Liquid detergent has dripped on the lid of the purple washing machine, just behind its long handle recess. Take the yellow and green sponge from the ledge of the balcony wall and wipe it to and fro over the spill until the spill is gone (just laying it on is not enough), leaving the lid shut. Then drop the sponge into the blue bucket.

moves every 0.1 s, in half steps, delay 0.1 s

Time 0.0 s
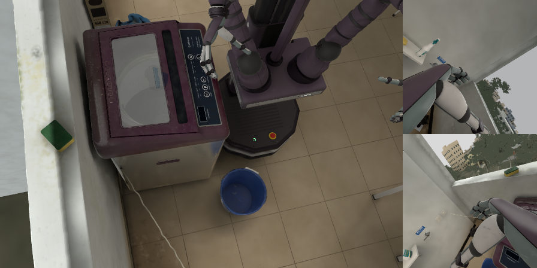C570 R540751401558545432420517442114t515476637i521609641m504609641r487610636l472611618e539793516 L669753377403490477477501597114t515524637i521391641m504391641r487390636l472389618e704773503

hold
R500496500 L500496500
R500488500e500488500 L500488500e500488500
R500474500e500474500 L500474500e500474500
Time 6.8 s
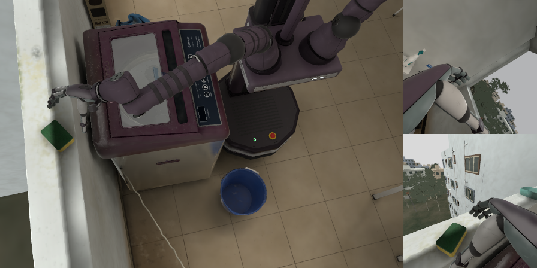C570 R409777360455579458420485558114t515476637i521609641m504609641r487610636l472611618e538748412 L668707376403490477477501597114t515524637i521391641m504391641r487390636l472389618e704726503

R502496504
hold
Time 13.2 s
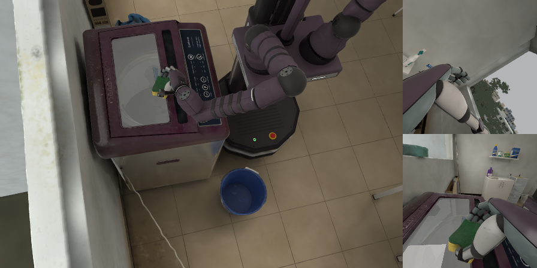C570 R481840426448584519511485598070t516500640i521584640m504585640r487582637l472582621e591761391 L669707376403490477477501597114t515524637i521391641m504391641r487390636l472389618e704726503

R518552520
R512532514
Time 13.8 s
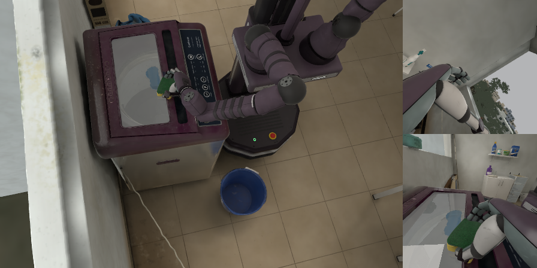C570 R485850429449584519512485598070t516499640i521584640m504585640r487582637l472582621e593767387 L669707376403490477477501597114t515524637i521391641m504391641r487390636l472389618e704726503

hold
hold
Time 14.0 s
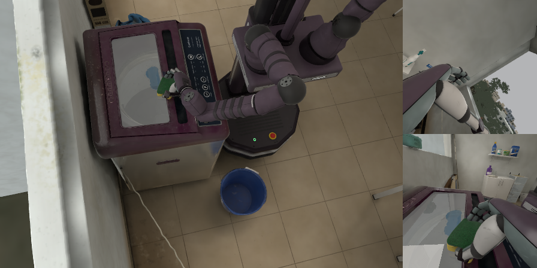C570 R485850429449584519512485598070t516499640i521584640m504585640r487582637l472582621e593767387 L669707376403490477477501597114t515524637i521391641m504391641r487390636l472389618e704726503

hold
hold
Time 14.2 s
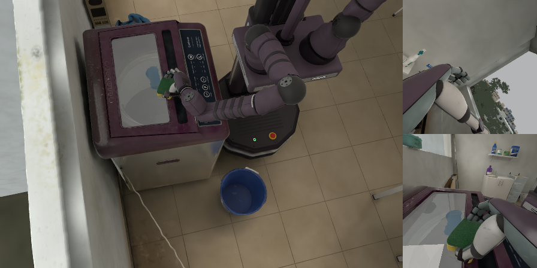C570 R485850429449584519512485598070t516499640i521584640m504585640r487582637l472582621e593767387 L669707376403490477477501597114t515524637i521391641m504391641r487390636l472389618e704726503

R489504544
R479508584
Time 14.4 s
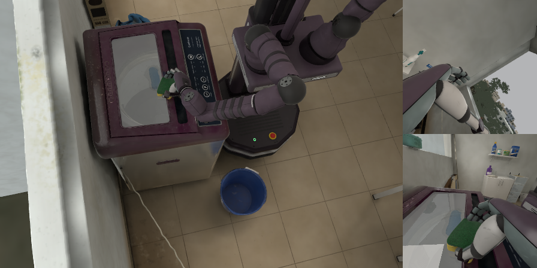C570 R485850429449584519512485598070t516499640i521584640m504585640r487582637l472582621e593767387 L669707376403490477477501597114t515524637i521391641m504391641r487390636l472389618e704726503

R474508620
R472504630
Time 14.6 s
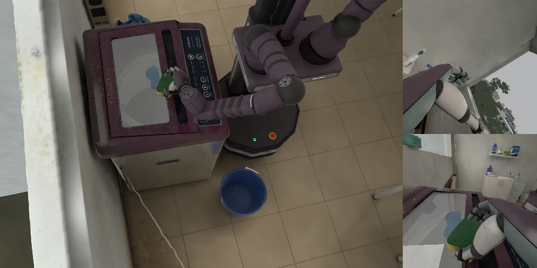C570 R484850433449584519512485598070t516499640i521584640m504585640r487582637l472582621e591768387 L669707376403490477477501597114t515524637i521391641m504391641r487390636l472389618e704726503

R476502630
R478500614e442520487
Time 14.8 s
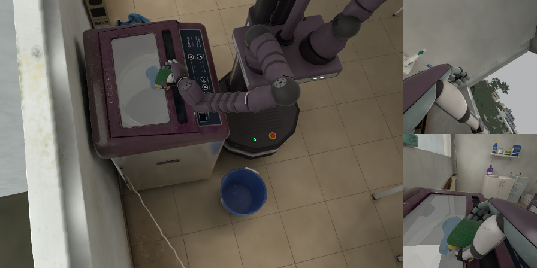C570 R481851443449584519512485598070t516499640i521584640m504585640r487581636l472582621e587768386 L669707376403490477477501597114t515524637i521391641m504391641r487390636l472389618e704726503

R487500546e476520490
R493500466e514516494
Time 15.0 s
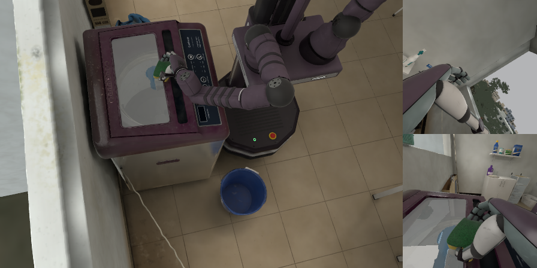C570 R479851453449584519512485598070t516499640i521585640m504585640r487581636l472582621e582769385 L669707376403490477477501597114t515524637i521391641m504391641r487390636l472389618e704726503

R501500402e542510497
R504500368e548506501
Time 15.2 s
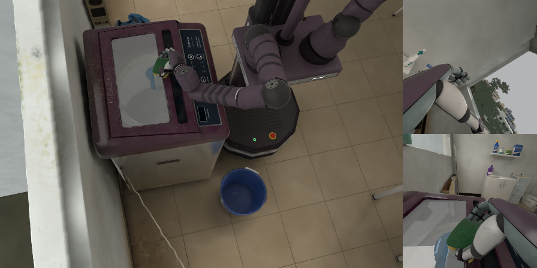C570 R479851454449584519512485598071t516499640i521585640m504585640r487582637l472582621e581770384 L669707376403490477477501597114t515524637i521391641m504391641r487390636l472389618e704726503

R510500356
R516500366
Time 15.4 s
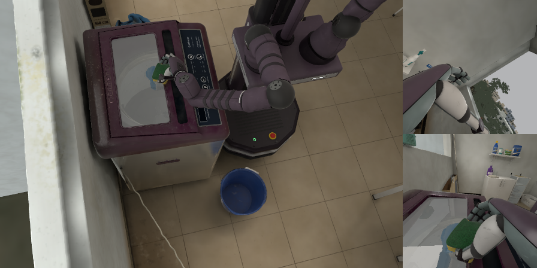C570 R479851445449584519512485598071t516499640i521585640m504586640r487582637l472582621e585771384 L669707376403490477477501597114t515524637i521391641m504391641r487390636l472389618e704726503

R517500426
R512502502
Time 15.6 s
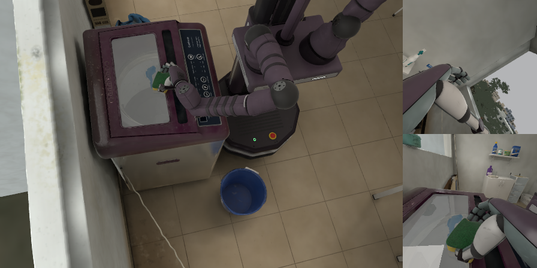C570 R480851434449584520512484598071t516499640i521585640m504586640r487582637l472582621e588771385 L669707376403490477477501597114t515524637i521391641m504391641r487390636l472389618e704726503

R505502574
R498502618
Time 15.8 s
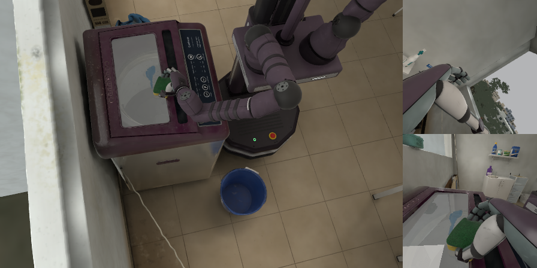C570 R481851431449584520512484598071t516499640i521585640m504586640r487582637l472582621e590772385 L669707376403490477477501597114t515524637i521391641m504391641r487390636l472389618e704726503

R490500638e450494499
R482500644e432496497
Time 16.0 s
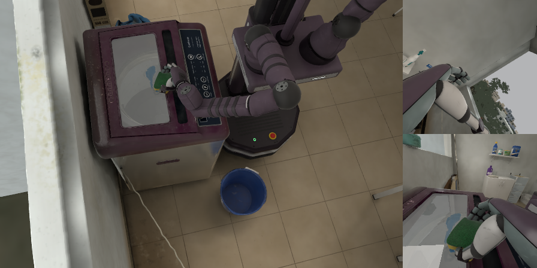C570 R481851438449584519512485598071t516499640i521585640m504585640r487581636l472582621e589771385 L669707376403490477477501597114t515524637i521391641m504391641r487390636l472389618e704726503

R474500636e416500497
R466500615e412504497
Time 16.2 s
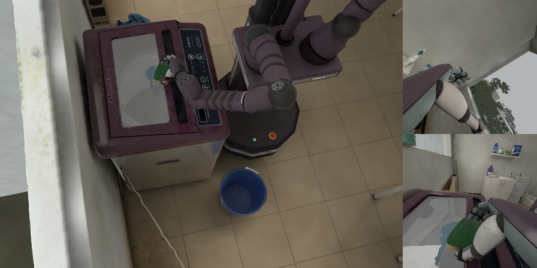C570 R480851449449584519512485598071t516499640i521585640m504585640r487581636l472582621e584771384 L669707376403490477477501597114t515524637i521391641m504391641r487390636l472389618e704726503

R453500551e434508497
R446500481e462510497
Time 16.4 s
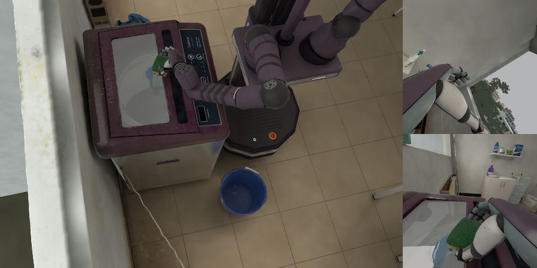C570 R477851459449584519512485598071t516499640i521585640m504585640r487581636l472582621e577771384 L669707376403490477477501597114t515524637i521391641m504391641r487390636l472389618e704726503

R449500417e494510496
R460500379e516508496
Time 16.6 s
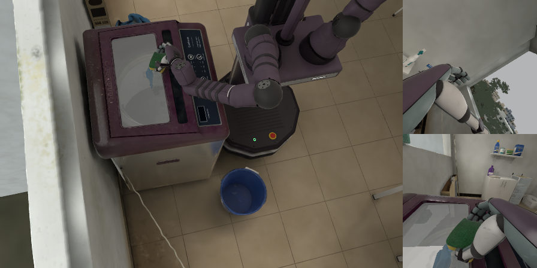C570 R474851461449584519512485598071t516499640i521585640m504585640r487581636l472582621e573771384 L669707376403490477477501597114t515524637i521391641m504391641r487390636l472389618e704726503

R478500356e534508495
R494500348r501499499e542508495
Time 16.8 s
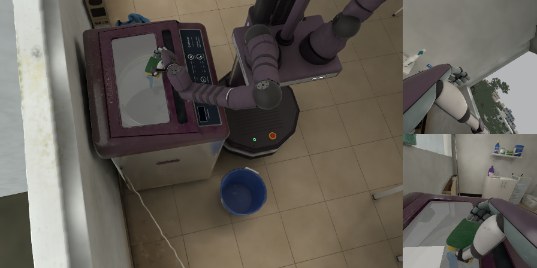C570 R470851453449584519512485598071t516499640i521585640m504586640r487582637l472582621e573772384 L669707376403490477477501597114t515524637i521391641m504391641r487390636l472389618e704726503

R508500354e544506497
R516500374r500499499e540504497
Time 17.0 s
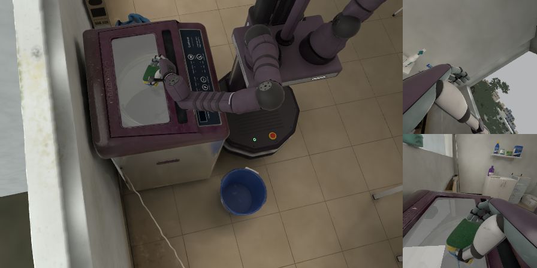C570 R469851442449584520512484598071t516499640i521585640m504586640r487582636l472582621e576772384 L669707376403490477477501597114t515524637i521391641m504391641r487390636l472389618e704726503

R521500438r499500500e532502500
R520502510e516496502
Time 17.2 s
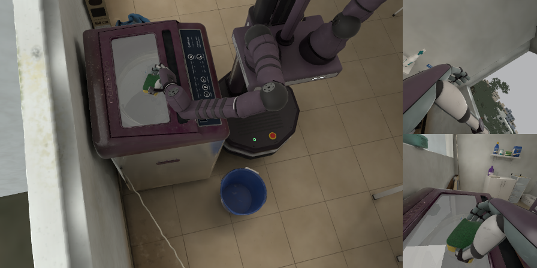C570 R470851431449584520512484598071t516499640i521585640m504586640r488583636l472582621e579773383 L669707376403490477477501597114t515524637i521391641m504391641r487390636l472389618e704726503

R515502580e498492504
R506500622i500498500m500498500r501500500e478490504
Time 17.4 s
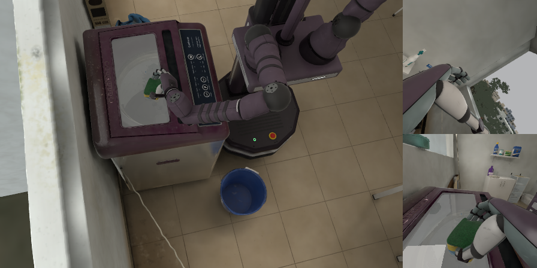C570 R471851429449584520512484598071t516499640i521585640m504586640r487584636l472582621e581773383 L669707376403490477477501597114t515524637i521391641m504391641r487390636l472389618e704726503

R492500640e454494503
R474500642e430500503
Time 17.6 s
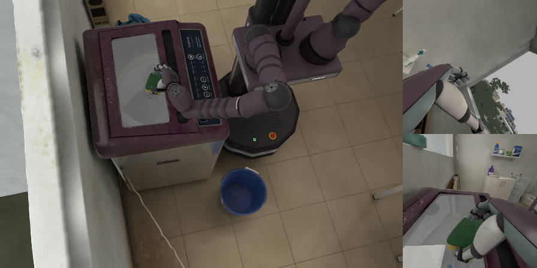C570 R472851437449584519512485598071t516499640i521585640m504586640r487584636l472582621e580772384 L669707376403490477477501597114t515524637i521391641m504391641r487390636l472389618e704726503

R456500627e412504503
R443500599e408508505
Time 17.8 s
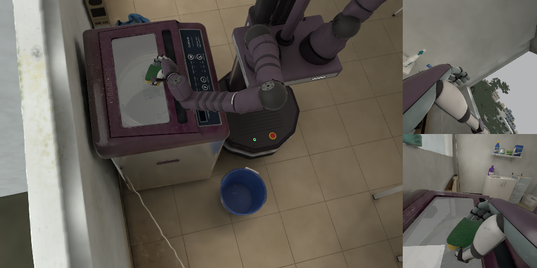C570 R471851447449584519512485598071t516499640i521585640m504586640r488585636l472582621e576771384 L669707376403490477477501597114t515524637i521391641m504391641r487390636l472389618e704726503

R452500531e446508503
R471500458e494506498
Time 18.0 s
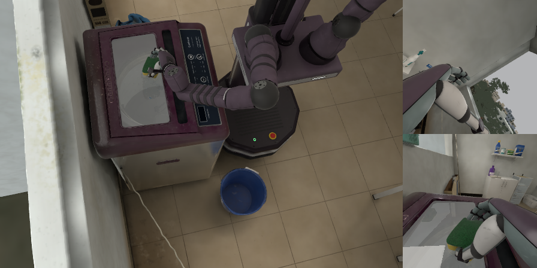C570 R467851456449584519512485598071t516499640i521585640m504586640r488585636l472582621e569772384 L669707376403490477477501597114t515524637i521391641m504391641r487390636l472389618e704726503

R496500396r499500500e538506493
R514500362e562504491
